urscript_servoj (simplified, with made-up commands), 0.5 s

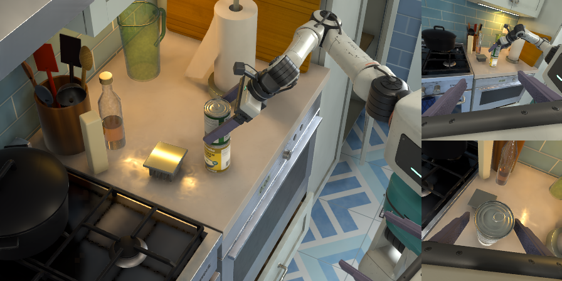R joints 94 102 -77 136 -118 91 -109, 381 -508 155, 49 -44 -75, -65 -76 2, 108. L joints 36 35 -6 128 -74 78 0, 361 52 258, 6 -96 -28, -93 -16 33, 128. Torso joints 372. Camera 1087 623 1399, -38 -61 -70, -85 53 0
right: servoj([1.6349, 1.7827, -1.3410, 2.3801, -2.0636, 1.5835, -1.9008])
right: rq_move(40)
left: servoj([0.6271, 0.6184, -0.1089, 2.2305, -1.2836, 1.3688, -0.0057])
left: rq_move(0)
set_torso([0.372])

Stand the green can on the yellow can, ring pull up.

right: servoj([1.6348, 1.7839, -1.3405, 2.3783, -2.0612, 1.5808, -1.9016])
right: rq_move(30)
